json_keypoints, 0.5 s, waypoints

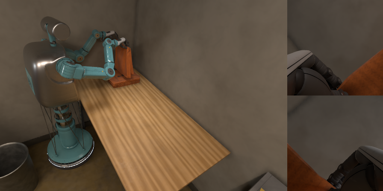R 672 -28 1229, 71 0 -71, 71 -1 71, 2, tips 11 32 124, 22 47 125, 4 51 128. L 703 179 1227, 70 -10 -71, -70 10 -70, 1, tips 19 -34 125, 22 -51 126, 5 -48 126. Base. Camera -232 -1252 1788, 57 57 -59, 76 -65 10
{"right": {"points": [587.5, -27.8, 1313.4, 664.6, -28.0, 1220.8, 680.1, -28.1, 1236.3], "thumb": [11.3, 32.3, 124.5], "index": [21.5, 47.2, 124.7], "middle": [3.5, 51.4, 127.5]}, "left": {"points": [619.1, 191.2, 1312.4, 695.4, 179.9, 1219.9, 710.1, 177.8, 1234.6], "thumb": [18.7, -33.8, 125.3], "index": [21.6, -50.9, 125.8], "middle": [4.8, -48.4, 126.5]}, "base": [0.0, 0.0, 0.000]}

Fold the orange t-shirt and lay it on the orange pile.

{"right": {"points": [587.6, -29.8, 1313.8, 665.5, -29.3, 1221.9, 679.6, -29.3, 1236.0], "thumb": [20.2, 72.2, 105.1], "index": [17.0, 22.5, 111.1], "middle": [5.2, 35.2, 117.6]}, "left": {"points": [618.3, 189.8, 1312.3, 695.1, 179.2, 1220.2, 709.2, 177.3, 1234.3], "thumb": [19.8, -74.3, 105.0], "index": [17.4, -23.1, 110.9], "middle": [5.1, -34.0, 117.6]}, "base": [3.6, 23.3, 0.000]}
